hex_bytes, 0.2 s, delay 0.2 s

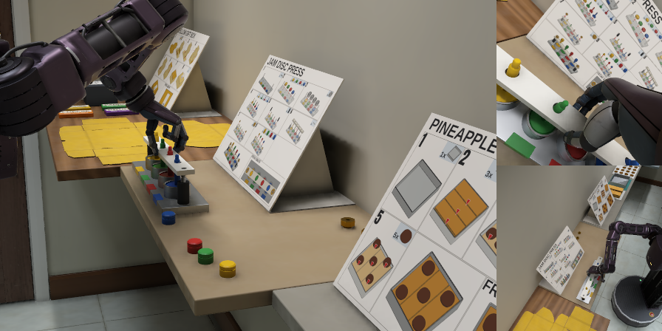R -175 375 1450, 2 100 0, 95 -2 32, 30, tips 11 17 104, 19 59 105, 5 60 105, -9 37 47, -18 35 43. Base. Camera 463, 0 27 96, 100 -1 0

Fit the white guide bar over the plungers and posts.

8047FE83C8037FF811D0A800800800800800800800800800800800800800800800800800800
